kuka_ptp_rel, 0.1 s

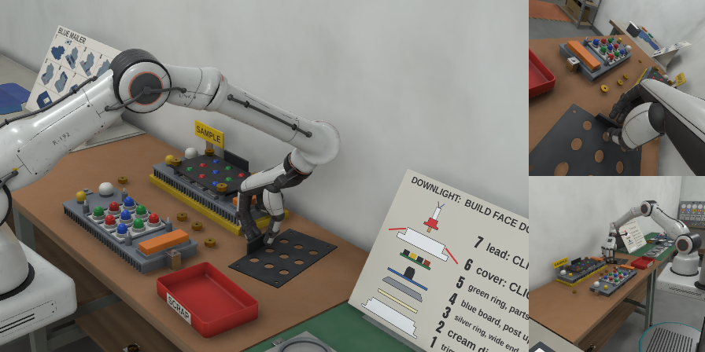R joints 22 54 67 2 98 -160, 656 -122 35, -1 0 -100, -14 99 0, 20, tips 21 46 176, 33 87 178, 9 87 177, -14 57 94, -30 55 85. Torso joints 502. Base. Camera -459 -1275 909, 64 65 -41, 72 -69 1

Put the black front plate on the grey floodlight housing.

PTP_REL {A1 -0.04, A2 0.21, A3 -0.15, A4 0.06, A5 -0.08, A6 0.04}
GRIP(13.1)
SET_thumb({thumb_x 0.0, thumb_y 3.0, thumb_z 0.0})
SET_index({index_x 0.0, index_y -3.0, index_z 0.0})
SET_middle({middle_x 0.0, middle_y -2.0, middle_z 0.0})
